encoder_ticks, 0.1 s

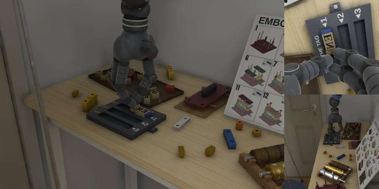R joints 72 33 -113 109 -61 -23 23, 571 -115 52, -1 5 -100, -75 66 4, 0, tips 0 -9 176, 15 12 179, -15 5 175. Torso joints 895. Base. Camera -155 -378 423, 86 28 -43, 31 -95 -2
2871,2428,768,3284,1357,1786,2310,0,0,-9,176,15,12,179,-15,5,175,895,0,0,2048

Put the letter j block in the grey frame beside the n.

2868,2429,767,3286,1359,1782,2309,0,0,0,172,15,1,175,-15,3,175,895,0,0,2048
